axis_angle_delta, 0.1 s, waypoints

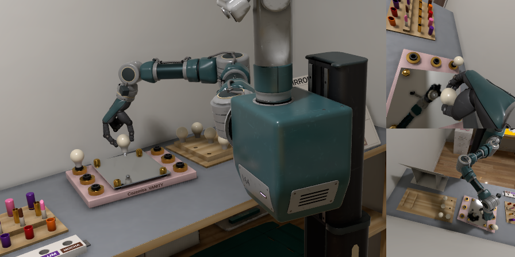R 230 -680 131, -23 10 -97, 89 -37 -25, 36, tips 15 20 124, 24 70 125, 6 71 125, -10 43 56, -22 42 51. Base. Camera 510 845 677, -31 -90 -32, -94 34 -7

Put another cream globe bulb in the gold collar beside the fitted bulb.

position: 7.0 1.7 0.0; rotation: 0.00 -0.01 1.00 47.7; gripper: 2.1; thumb: 0.1 1.6 -0.3; index: -0.1 -0.8 -0.2; middle: 0.0 -0.9 -0.3; ring: 0.0 0.0 0.0; little: 0.0 0.0 0.0
base: 0.0 0.0 0.0
